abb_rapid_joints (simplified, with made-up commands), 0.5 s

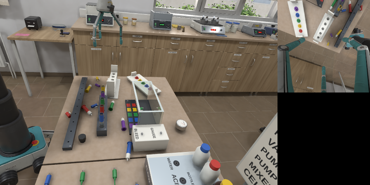R joints 87 43 -88 88 -92 90 81, 552 -165 254, 0 0 -100, -82 58 0, 152, tips 0 -82 200, 71 41 200, -71 41 200. Torso joints 474. Base. Camera 151 -961 526, 54 63 -55, 80 -59 10
MoveAbsJ [87.3,42.8,-88.2,88.4,-92.1,89.8,81.0], v10, fine, tool0;
g_MoveTo 151.5;
Set_thumb [0.0,-82.1,199.8];
Set_index [71.2,41.0,199.9];
Set_middle [-71.2,41.0,199.9];
Set_torso [474.0];
Set_base [0.0,0.0,0.0];

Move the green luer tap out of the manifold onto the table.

MoveAbsJ [85.2,52.7,-88.4,88.8,-93.2,87.5,47.5], v200, fine, tool0;
g_MoveTo 111.2;
Set_thumb [0.0,-60.0,199.8];
Set_index [52.7,30.1,199.8];
Set_middle [-52.5,30.1,199.8];
Set_base [0.0,-0.1,0.0];
